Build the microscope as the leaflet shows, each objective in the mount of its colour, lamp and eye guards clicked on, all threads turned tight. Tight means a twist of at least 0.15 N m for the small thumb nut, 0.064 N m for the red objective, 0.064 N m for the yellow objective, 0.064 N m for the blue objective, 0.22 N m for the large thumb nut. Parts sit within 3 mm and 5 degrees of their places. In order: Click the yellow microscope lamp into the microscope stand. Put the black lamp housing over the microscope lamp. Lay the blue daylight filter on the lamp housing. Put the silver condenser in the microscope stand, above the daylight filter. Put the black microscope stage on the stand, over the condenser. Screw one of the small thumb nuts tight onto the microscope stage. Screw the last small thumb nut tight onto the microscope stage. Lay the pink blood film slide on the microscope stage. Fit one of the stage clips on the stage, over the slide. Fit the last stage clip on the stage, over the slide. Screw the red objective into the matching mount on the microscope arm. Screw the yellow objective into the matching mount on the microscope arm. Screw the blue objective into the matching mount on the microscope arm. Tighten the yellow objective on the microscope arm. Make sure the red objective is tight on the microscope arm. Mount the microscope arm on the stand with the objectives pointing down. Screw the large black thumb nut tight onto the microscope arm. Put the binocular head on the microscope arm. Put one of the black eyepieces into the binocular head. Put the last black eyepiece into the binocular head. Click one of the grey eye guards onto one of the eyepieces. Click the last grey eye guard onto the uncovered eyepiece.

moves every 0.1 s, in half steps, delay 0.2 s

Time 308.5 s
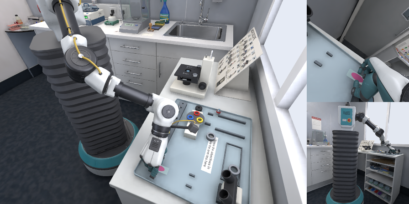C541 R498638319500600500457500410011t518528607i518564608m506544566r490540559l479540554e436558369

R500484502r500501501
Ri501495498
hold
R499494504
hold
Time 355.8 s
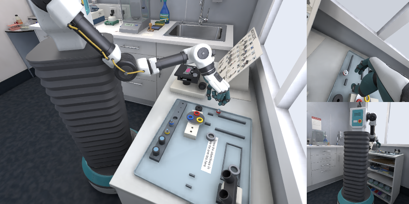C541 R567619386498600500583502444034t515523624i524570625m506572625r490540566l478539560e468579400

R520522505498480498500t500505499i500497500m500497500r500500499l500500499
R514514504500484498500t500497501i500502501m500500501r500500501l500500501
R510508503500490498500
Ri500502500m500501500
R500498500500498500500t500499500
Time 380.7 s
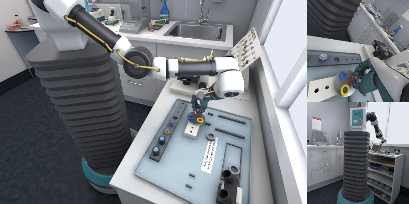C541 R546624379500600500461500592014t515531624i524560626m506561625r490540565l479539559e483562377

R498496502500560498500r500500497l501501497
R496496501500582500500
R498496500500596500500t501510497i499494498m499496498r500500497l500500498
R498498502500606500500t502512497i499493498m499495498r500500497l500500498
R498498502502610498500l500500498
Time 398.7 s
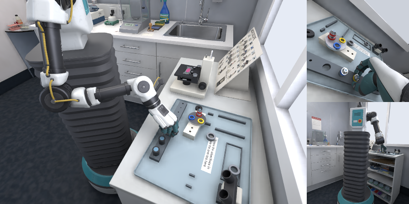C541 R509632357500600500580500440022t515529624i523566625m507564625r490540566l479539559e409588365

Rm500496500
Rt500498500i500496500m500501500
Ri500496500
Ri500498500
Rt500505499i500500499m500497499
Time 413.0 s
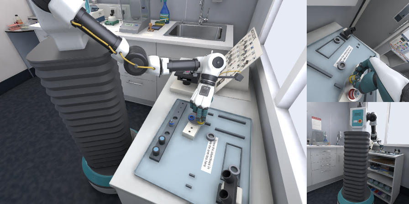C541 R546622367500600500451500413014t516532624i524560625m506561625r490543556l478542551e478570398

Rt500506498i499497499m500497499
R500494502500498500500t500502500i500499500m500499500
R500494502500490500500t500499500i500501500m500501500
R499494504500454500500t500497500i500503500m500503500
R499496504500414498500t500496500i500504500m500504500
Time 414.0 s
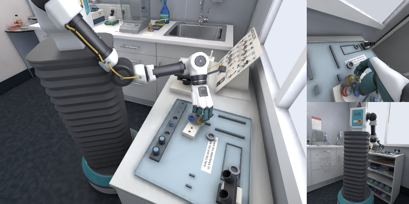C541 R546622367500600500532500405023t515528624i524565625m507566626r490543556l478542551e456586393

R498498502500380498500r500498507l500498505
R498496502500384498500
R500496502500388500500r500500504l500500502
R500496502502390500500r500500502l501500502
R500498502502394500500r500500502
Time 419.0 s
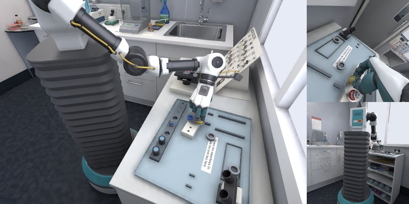C541 R546622367500600499451499413013t515531624i523557625m506561626r490542556l478541551e478571398

R500496500502450500500t500498500i500502500m500502500
R500496502502408498500t500496500i500504500m500504500
R496496501500386498500t500496500i500504500m500504499
R494496501498380500500t500498500
R496496499498380500500i500505500r500500503l500499503
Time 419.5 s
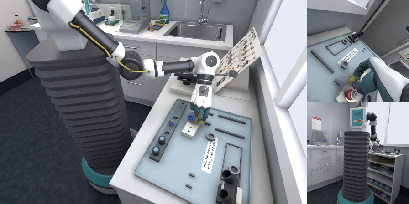C541 R546622367500600501492501400019t515528624i524560625m506564626r490542556l478541551e465581396

R498496500500382500500t500501500r500499504
R500496500500382498500r501497505l501498506
R500498500500380498500r500499505l501499503
R498498502500382498500r500500504
R498496502500386500500r500501503l500500502
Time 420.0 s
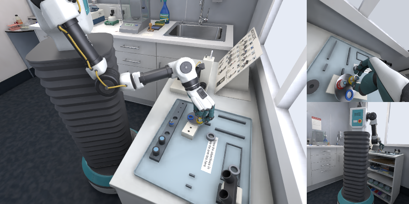C541 R546622367500600500583500444024t515527624i524566625m506566625r490540561l478540555e445589381

R500496502500392500500r500500502
R500496500502394500500r500500502
R500498500502396500500l500500502
R500496500502398500500
R500496500502400500500
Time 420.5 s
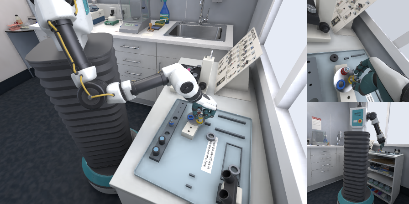C541 R546622367500600499593500537024t515528624i524566625m506566625r490540565l478539558e446581358

R500496500502398502500l501500501
R500496500502396502500
R499494504502400502500
R498494502502408500500
R497494504500418500500
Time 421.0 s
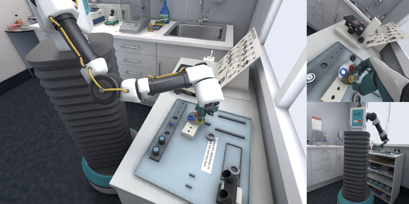C541 R546622367500600500530500595024t515528624i524566625m506566625r490541566l479539560e467571360

R495494503500448500500
R495494503500478502500
hold
hold
hold
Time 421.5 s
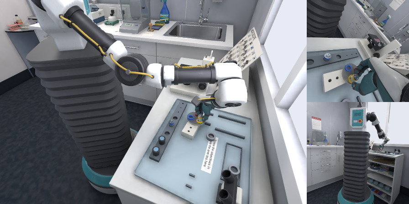C541 R546622367500600501482499598023t515528624i524566625m506565625r490541566l479539560e480562367

Rm500502500
Rt500505500i500496500m500496500
R495498503
R495498505t500505500i500496500
Rt500502500i500501500m500495500
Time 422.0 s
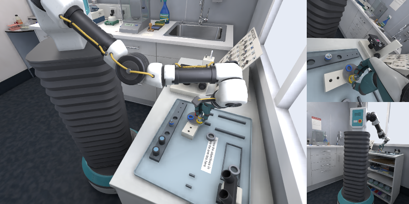C541 R546622367500600501482499598018t515531624i524564625m506563625r490541566l479539560e480563367

R495496503500508498500t500499500
R496498501500538500500t500501500i500499500m500501500
R496498499498570500500t501507498i499496499m500500499l500500499
R496496499500588500500t501512497i499494499m500498499r500500497l500500497
R496496501500598498500t502513496i499494498m500495497
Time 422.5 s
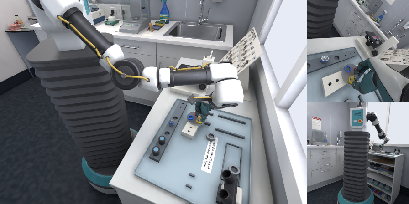C541 R546623367500600500507500600016t515531625i524563625m506561625r490541566l479539560e471568362

R497496504500604498500m500494498r500500497l501500497
R497496506500604498500r500500497l501501498
R499494504502602498500l501501498
R499494504500602498500r500500497l500500498
R499496504500604498500
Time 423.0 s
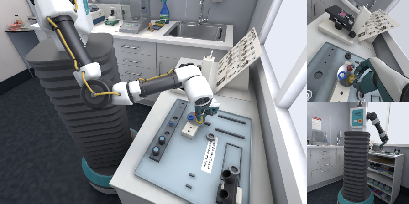C541 R545623367500600500581500558014t514533624i524562625m506560625r490541561l479540555e448579356

R499494504500608498500r500501497l500500498
R499494504500610500500
R501496504498612500500
R501496504498616500500t503511497r500501498l500501498
R501494504498620500500
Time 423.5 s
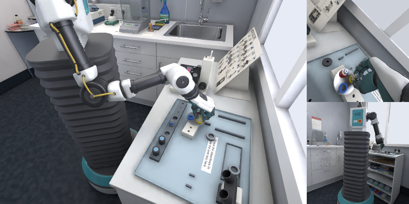C541 R545623367500600501595500469014t514533624i524562625m506560625r490541558l479540553e443589376

R502494502498622502500
R502494502498622502500r499501499l500501499
R502494502498622502500
R502494502498624500500
R502494502498624502500
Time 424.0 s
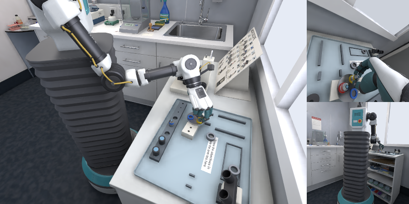C541 R545623368500600501521501402014t514532624i524562625m506560625r490543556l478542551e459584395

R502494500498608502500
R500492500498564502500
hold
R496494501500504500500
hold
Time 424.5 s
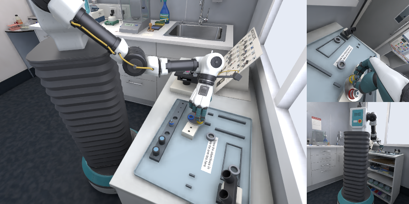C541 R546623368500600500452500412014t514533624i524562625m506560625r490543556l478542551e477571398

hold
Rt502509498i499496499m500496498
R498492500500490500500t501504499i500498500m500498499
R498494502500452500500t500499500i500501500m500501500
R498494502500410500500t500498500i500502500m500503500
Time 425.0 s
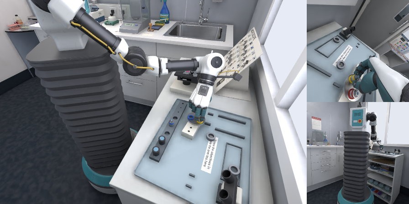C541 R545623368500600500454500411014t515532624i524562625m506560625r490543556l478542551e477572398

R496494501500384498500t500496500i500504500m500504500
R496496501500380498500
R498498502498378500500t500498500
R500498502498378500500i500499500m500502500r500500503l500498504
R498496502500380498500i500499500r500499504l500499503
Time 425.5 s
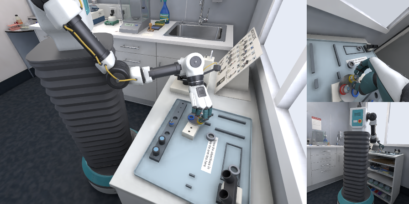C541 R545622367500600500544500410023t515528624i524566625m506564625r490543556l478542551e455587393

R498498502500380498500r500498507l501498506
R498496502500382500500r500499504l501500503
R500498502500388500500i500501500r500501503l500500503
R500498502502392500500r500500502l500500502
R500498502502394500500r500500502
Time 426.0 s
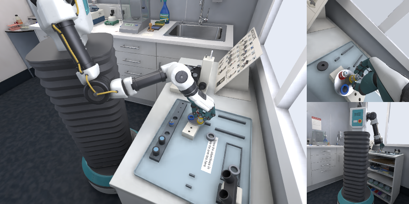C541 R545622367500600499600500491023t515528624i524565625m506566625r490541563l478540557e442588371

R500496502502396500500
R500496502502396500500r500499501l501500501
R500496500502394502500r500499501
R500496500502394502500
R500494502504396503500r500500501l500499501
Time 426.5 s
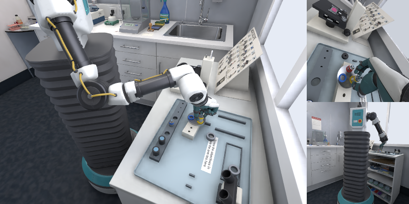C541 R545622367501600499567501574024t515528624i524566625m506566625r490541565l479540559e451577355

R499494504502400502500r500500501
R500496502502404500500
R497496504502418500500
R493494505500454502500
Rm500502501
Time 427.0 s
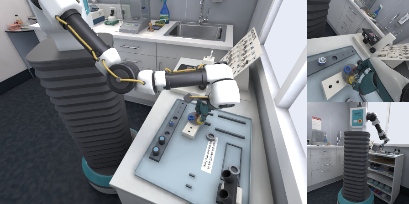C541 R546622367501600501490499599023t515528624i524566625m506564625r490540566l478539560e476565365

Rm500503501
R494498501500500500500m501503501
Rm501503501
Rt500504500i500496500m501499501
Rt500505500i500495500m500496500
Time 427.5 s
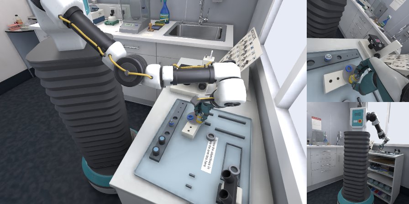C541 R545622367500600501483499599023t515528624i524566625m506564625r490540566l478539560e478564367

R495498505t500505500i500495500m500495500
Rt500501500i500495500m500496500
R495498503500502500500i500495500m500501500
R496498501498530500500t501501499i500494500
R496498501498568500500i500494500
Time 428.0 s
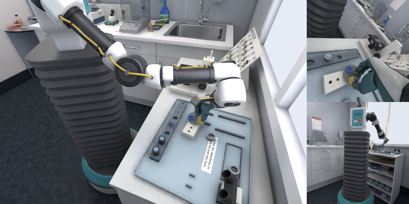C541 R546622368500600501483499599016t514528625i524559626m506559625r490540566l478539560e478564367

R496496501500592500500t501506499i499499499m500499500
R496496501502600500500t501510498i499498499m500495499r500500499l501501499
R498496502500604498500t501514497i498497498m500493498r500500497l501500497
R497496504500606498500i499494498m500492497l501500497
R497496504500608498500r500500497l501500497
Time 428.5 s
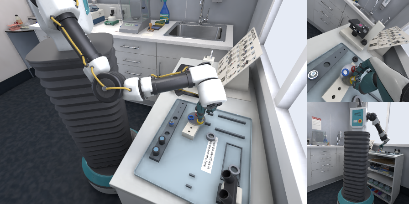C541 R545623368500600500553501585013t514531624i524557626m506562626r490540565l479539559e456575356

R498496502500606498500t502511497r500500497l501501497
R498496502500606498500
R498496502500606498500m499490496r500500497l500500498
R498496502500608500500r500501497l500500498
R497496504500612500500
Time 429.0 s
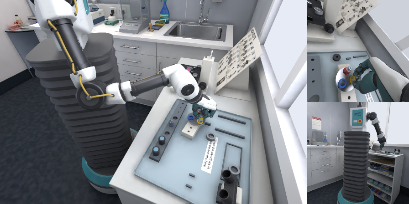C541 R545623368500600500600500508013t514532624i524556625m507562626r490540561l479540554e442586365

R497496504498618500500r500501497l500501498
R497496504498622500500
R497496504498622502500
R497498504500624502500i498495498r500501499l500501499
R497498504500624500500
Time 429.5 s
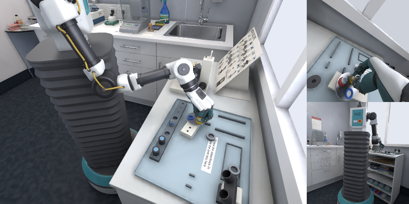C541 R545622367500600500560500420013t514532624i524556625m506562626r490541557l479541552e451588390

R497498506498622500500
R497496504498622502500i499495498r499501499
R497494504500608502500
R497494504500566500500
hold
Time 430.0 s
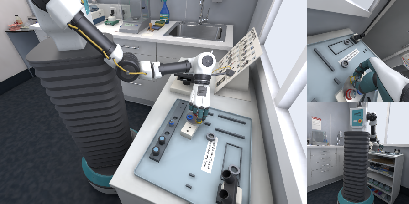C541 R545623367500600500462500408013t515532624i524557625m506561626r490542556l478542551e474574398

R495494503500504500500
hold
hold
R500494502500498500500t500510497m499492496
R500494502500490500500t500504499i500498499m500496498
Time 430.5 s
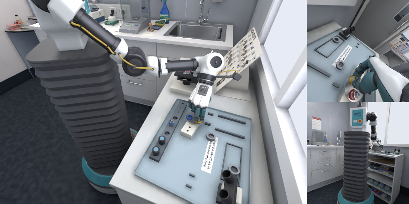C541 R545622368500600500452500412013t515532624i524557625m506561626r490543556l478542551e477572398

R500494502500450500500t500499500i500501500m500501500
R499494504500404498500t500497500i500503500m500503500
R495494503500380498500t500496500i500504500m500504500
R494494501500376500500t500495500i500508500m500504500r500498502l500499502
R496496497498374500500t500498500i499508500m500502500r500498506l501497503
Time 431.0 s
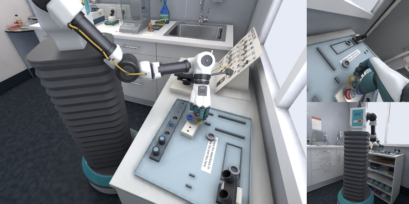C541 R545622368500600501505501400019t515529625i524560625m506564626r490543556l478542551e463582397

R500498498498382498500i499504500r500500505l501498505
R500498500498424498500t500501500r500500503
R500496502500468500500i500499500r500500502
R499496504500494500500r500500502l500500502
Rr500500502
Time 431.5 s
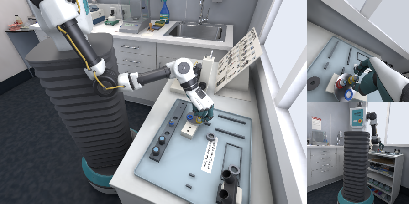C541 R545622368500600500574499432025t515527625i523566625m506566626r490541562l479539556e448589387

Rr500500502l500500502
Rr500500502
Rr500500502l501500502
R498500498
Rr500499501
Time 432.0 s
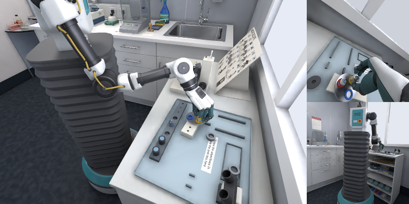C541 R545622368500600500574499433024t515527625i523566625m506566626r490541565l478539559e447589387

hold
hold
R497498506t500506500i500495500m500494500
R497498508
R497498506t500506500i500495500m500494500
R498498502500506500500t500499500i500495500m500494500
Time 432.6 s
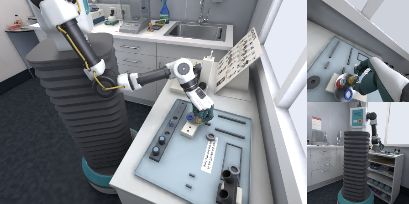C541 R545622368500600500574499433020t515529625i524564626m506564626r490540566l479539560e447589387

R498498502500530500500t500502499i500499500m500498499
R499498504500556500500t501510497i499496498m500495497r500500499l500500499
R499498504500572500500t502519494i499493497m500493496r500500497l500500497
R500496502500576500500t503522492i498490496m500490495l501500497
R500496502500574500500t503521493r500500497
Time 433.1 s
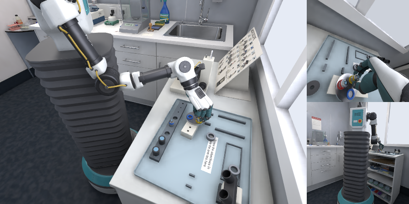C541 R545623368500600500554500416014t514532624i524561625m506560626r490540565l479539559e453587393

R500496502500576500500r500500497l501501497
R500496502500576500500
R500496502500574500500r500500497l500500498
R498496502500576500500r500501497l500500498
R498494502500572500500
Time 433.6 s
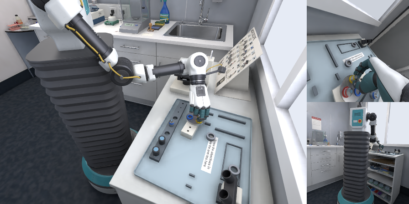C541 R545623368500600500491500400013t514533624i524560625m507560625r490540561l479540555e468579398

R496494501500546500500t505518494i498492497r500501498l500501498
R496494501500518500500t507520493i498491497m499488495r500501498
hold
Rt508520494r500501499l500501499
Rt509520493
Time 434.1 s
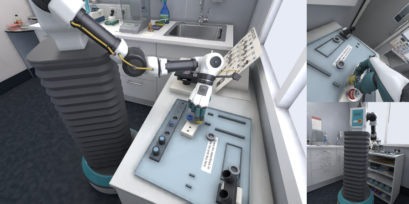C541 R545623368500600500452500412013t511533624i524560625m507561626r490541557l478541552e477572398

hold
Rt504510497i499495498m499494497
R500496502500502500500t499500500i500499500m500499500
Rt500498500i500502500m500502500
Rt500496500i500504500m500504500
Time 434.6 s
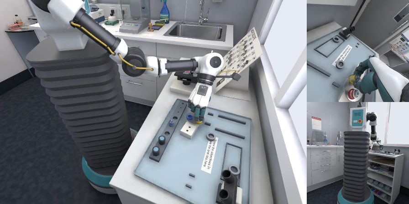C541 R545623368500600500452500412014t512533624i524561625m507562626r490542557l478541551e477572398

R498484502t501491500i500509500m500509499r500499502l500499502
R498460502t502492500i500509500r500499504l501498503
R494442501502496498500t502495500i500505500m499504499l501498505
R492444501504492499500t502499500i500501500m499500500r500499506l500500504
R484466498508482497500l500500502
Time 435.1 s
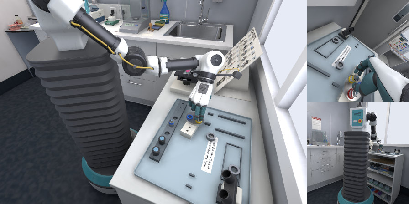C541 R545618368500600500451500413032t513524624i524570625m507571625r490541559l479540554e477572398

R476498497514472498500r500500504l500500502
R468522496519462496500r500500502l500500502
R468528496519454496500
R469522494517448494500l500500502
R471516494515446494500l501499501
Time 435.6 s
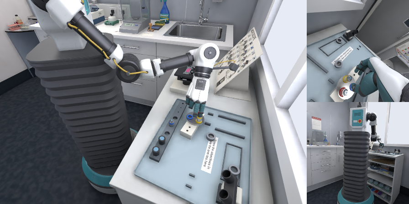C541 R540616368501599511473511404032t514524624i524570625m506570625r490540565l478540558e466581393

R475510495513446494500
R476506497509446495500
R478502497507446493500
R480500497503446492500
R482496498501446492500
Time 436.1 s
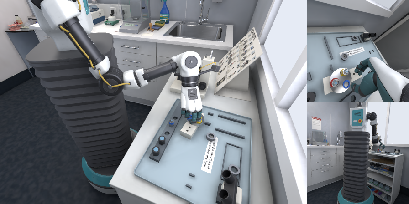C541 R533620366497597522520523405032t514524624i524570625m506570625r491540565l479539559e450588383

R482494498499446492500
R482494500497446492500
R482496502497446492500
R482496502495446491500
R481496504493446491500
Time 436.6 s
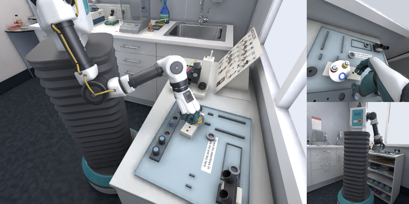C541 R529619365493598520564519425032t514524624i524570625m506570625r491540565l479539559e437589373

R481496506493446491500
R479498505491446489500
R475500505491446489500
R473502508491446491500
R473502508491448491500
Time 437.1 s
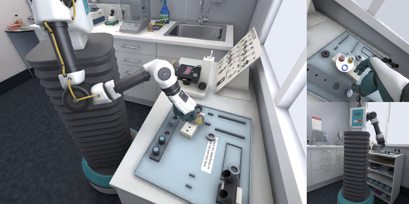C541 R524619366494599510592509463032t514524624i524570625m506570625r491540565l479539559e424587360

R470504510491452491500
R473506508493458493500
R475506509497466495500
R481506507498474498500
R487504506498484498500
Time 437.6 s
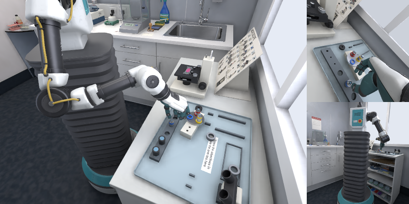C541 R517621367499600501600501504032t514524624i524570625m506570625r491540565l479539559e414580348

R493500505498490498500
R497498504
hold
hold
hold
